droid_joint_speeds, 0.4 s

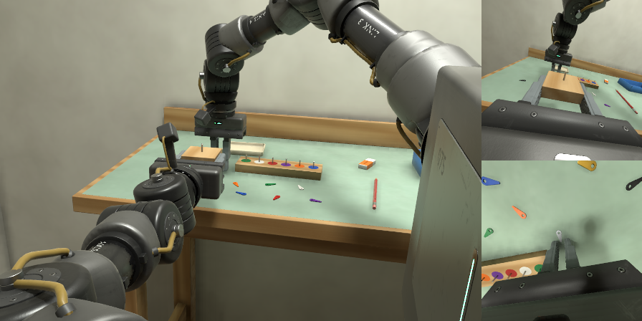R joints -47 135 1 75 -41 40 -159, 503 -639 837, 0 -2 -100, 100 6 0, 13. L joints 75 -19 -96 69 7 -3 -103, 465 -405 931, 10 -99 0, -99 -10 0, 59. Torso joints 571. Camera 204 319 1193, 24 -92 -32, -96 -26 3

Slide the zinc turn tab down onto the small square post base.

[-0.02, -0.01, 0.01, 0.01, 0.02, -0.02, 0.01, 0.88, 0.00, 0.00, 0.00, 0.00, 0.00, 0.00, 0.00, 0.57, 0.000]
